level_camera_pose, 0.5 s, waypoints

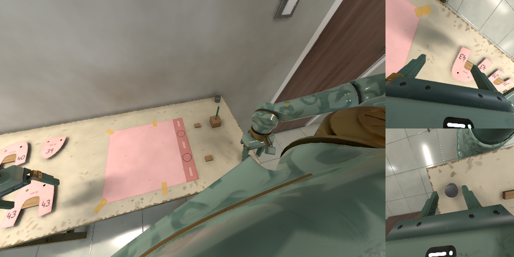R 254 535 242, 6 97 -23, -97 0 -25, 58. L -505 460 79, 0 100 0, -84 0 -55, 110. Base. Head -33 54. Camera 599, 0 81 58, 100 0 0
R564634310506597477403500475058 L374615270500600500416500445110 B500500500 E500500

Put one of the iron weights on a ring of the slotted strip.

R563644311507597477403501475058
